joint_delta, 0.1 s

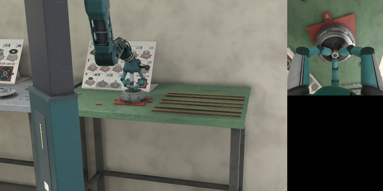R joints -49 16 83 -32 -75 -125, 408 286 915, -1 0 -100, -100 9 0, 23, tips 0 -20 137, 17 10 136, -17 10 136. Torso joints 824. Base. Camera -596 -1363 1404, 52 81 -26, 83 -55 -3

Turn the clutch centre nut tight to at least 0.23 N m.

R538464549653613210492t500505500i496497500m504498500 B500500500
